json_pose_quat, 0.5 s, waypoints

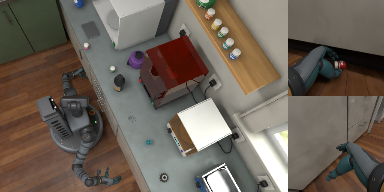R 118 -502 387, 61 35 -71, 50 -86 1, 96, tips 15 -12 123, 21 106 124, 4 106 125, -13 107 122, -28 104 102. L 288 492 23, 66 -42 -62, -72 -58 -38, 40, tips 15 -20 124, 23 -76 125, 6 -76 126, -10 -40 66, -21 -39 59. Camera 51 -564 2347, 26 25 -93, 88 -45 13
{"right": {"position": [0.118, -0.502, 0.387], "rotation": [0.096, -0.892, -0.243, -0.370], "gripper": 0.096, "thumb": [0.015, -0.012, 0.123], "index": [0.021, 0.106, 0.124], "middle": [0.004, 0.106, 0.125], "ring": [-0.013, 0.107, 0.122], "little": [-0.028, 0.104, 0.102]}, "left": {"position": [0.288, 0.492, 0.023], "rotation": [0.015, 0.773, -0.460, 0.436], "gripper": 0.040, "thumb": [0.015, -0.020, 0.124], "index": [0.023, -0.076, 0.125], "middle": [0.006, -0.076, 0.126], "ring": [-0.010, -0.040, 0.066], "little": [-0.021, -0.039, 0.059]}}

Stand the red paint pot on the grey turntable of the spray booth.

{"left": {"position": [0.288, 0.488, 0.023], "rotation": [0.016, 0.772, -0.464, 0.434], "gripper": 0.046, "thumb": [0.014, -0.014, 0.125], "little": [-0.021, -0.039, 0.060]}}
